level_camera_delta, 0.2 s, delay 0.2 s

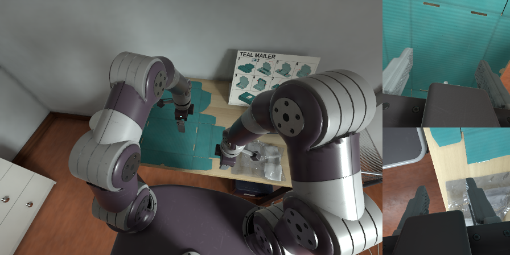R 133 646 270, 1 100 10, 16 -10 98, 56. L -33 640 461, 1 100 6, -17 6 -98, 94. Base. Camera 1531, 0 83 55, 100 0 0

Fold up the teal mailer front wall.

R500500500500500500500 L500500500500500500500 B499609502
